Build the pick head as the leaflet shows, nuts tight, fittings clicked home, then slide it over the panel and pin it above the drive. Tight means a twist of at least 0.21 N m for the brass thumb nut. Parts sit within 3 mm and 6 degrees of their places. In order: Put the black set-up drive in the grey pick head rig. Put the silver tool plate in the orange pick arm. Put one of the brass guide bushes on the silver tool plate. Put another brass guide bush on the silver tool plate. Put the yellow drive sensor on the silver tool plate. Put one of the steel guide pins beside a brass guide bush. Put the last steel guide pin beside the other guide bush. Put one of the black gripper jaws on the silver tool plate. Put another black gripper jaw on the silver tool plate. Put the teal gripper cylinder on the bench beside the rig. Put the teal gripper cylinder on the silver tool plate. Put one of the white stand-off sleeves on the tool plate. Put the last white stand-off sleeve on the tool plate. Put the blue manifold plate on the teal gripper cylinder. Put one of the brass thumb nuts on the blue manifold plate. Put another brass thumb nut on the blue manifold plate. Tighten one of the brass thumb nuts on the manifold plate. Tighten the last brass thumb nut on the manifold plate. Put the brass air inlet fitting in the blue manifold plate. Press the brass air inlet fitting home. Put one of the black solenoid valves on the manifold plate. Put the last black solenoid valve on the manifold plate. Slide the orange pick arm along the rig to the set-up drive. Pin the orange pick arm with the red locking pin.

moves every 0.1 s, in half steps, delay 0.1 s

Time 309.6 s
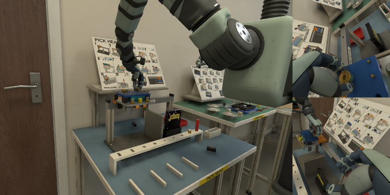C512 R578502476478582447409501541035t512515604i520563605m505564605r491534555e681470479 L492533446500600500448500415019t513477604i520444605m505444605r491464547e498438374

L497502495499610498500
L498502492498610501500
L498500492498608501500
L497500495497610499500
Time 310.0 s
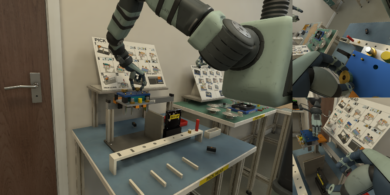C512 R578502476478582447409501541035t512515604i520563605m505564605r491534555e681470479 L493533446500600500401500487019t512476604i520444605m505444605r491464547e496448391

L497500495497610499500
L499500494498610501500t499486496m500510496
L499500494498608501500
L498500497500610500500t500487496i499506498
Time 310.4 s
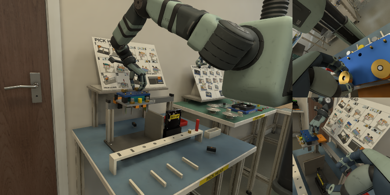C512 R578502476478582447409501541035t512515604i520563605m505564605r491534555e681470479 L492533445501600499421501561019t510477604i520445605m506444605r491464547e502455407

L498500497500610500500t501490498i499504499m499507498e574512571
L498500497498594501500t502490497
L498500497498570501500t502489497
L498500497500542500500t501490497
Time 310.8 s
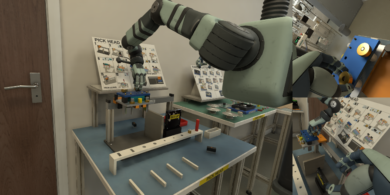C512 R578502476478582447409501541035t512515604i520563605m505564605r491534555e681470479 L492533445501600499471501596020t511477604i520445605m505444605r491464547e514456417

hold
L500500496500504500500
Lt501488497
L500500496t501488497
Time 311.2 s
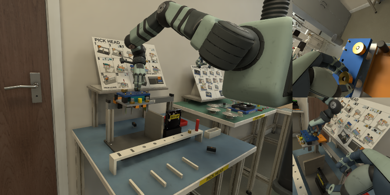C512 R578502476478582447409501541035t512515604i520563605m505564605r491534555e680470479 L492533445501600499484501599020t511478604i520445605m505444605r491464547e519457421

L500500496500498500500t500495499i500502500m500503499
L500500496500496500500t500501500i500499500m500499500
L500500496502494499500
L500500496502490499500t500501500i500499500m500499500
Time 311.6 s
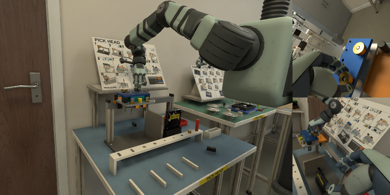C512 R578502476478582447409501541035t512515604i520563605m505564605r491534555e681470479 L492533445501600499481501598022t511479604i520444605m505443606r491464547e518457420

L500500496500478500500t500501500i500499500m500499500
L500500496500464500500t500502500i500498500m500498500
L500500496501438502500t500506500i500494500m500494500r500501501
L500500496501412502500t501505500r500501504
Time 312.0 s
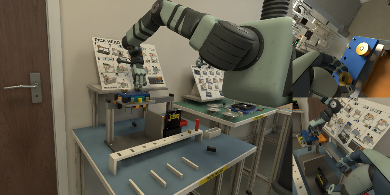C512 R578502476478582447409501541035t512515604i520563605m505564605r491534555e681470479 L492533445501600499463502593025t511480604i520443605m505441606r491464547e514456417

L500498496500396500500
L499498494500392500500i500498500r500501505
L500500496500392500500t501500500r500501504
L502500496501392502500r500501504
